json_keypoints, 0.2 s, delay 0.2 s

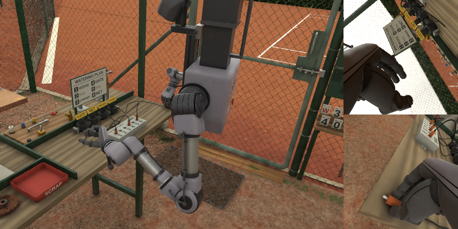R 380 -596 15, -4 1 -100, 22 97 0, 11, tips 15 30 125, 21 57 126, 5 54 125, -11 40 66, -27 38 59. L 485 240 207, 99 16 -5, -16 98 -8, 33, tips 15 -23 124, 23 -70 125, 5 -71 125, -11 -40 66, -27 -38 60. Base. Camera -186 1127 893, 27 -85 -46, -94 -33 7
{"right": {"points": [383.8, -597.2, 134.9, 376.2, -611.2, 15.0, 383.1, -581.1, 15.0], "thumb": [15.2, 29.7, 124.8], "index": [21.3, 56.6, 126.1], "middle": [5.0, 54.5, 125.4], "ring": [-11.3, 40.1, 65.8], "little": [-27.1, 37.7, 59.2]}, "left": {"points": [366.6, 220.5, 213.1, 480.5, 265.8, 204.9, 489.2, 214.0, 209.3], "thumb": [15.2, -23.0, 124.5], "index": [22.6, -70.4, 125.1], "middle": [5.0, -71.0, 125.0], "ring": [-11.3, -40.4, 65.7], "little": [-27.0, -37.6, 59.6]}, "base": [0.0, 0.0, 0.000]}

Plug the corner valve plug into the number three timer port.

{"right": {"points": [385.0, -595.2, 138.7, 380.7, -603.8, 18.7, 385.1, -584.2, 18.8], "thumb": [16.7, 49.5, 118.6], "index": [20.2, 46.4, 122.1], "middle": [5.0, 47.5, 121.5], "ring": [-11.3, 40.1, 62.8], "little": [-27.1, 37.7, 56.2]}, "left": {"points": [366.4, 221.0, 213.2, 480.4, 266.1, 205.1, 489.0, 214.6, 209.4], "thumb": [15.1, -23.3, 124.4], "index": [22.3, -71.0, 125.1], "middle": [5.0, -71.5, 125.3], "ring": [-11.7, -40.3, 65.8], "little": [-27.2, -37.2, 60.0]}}
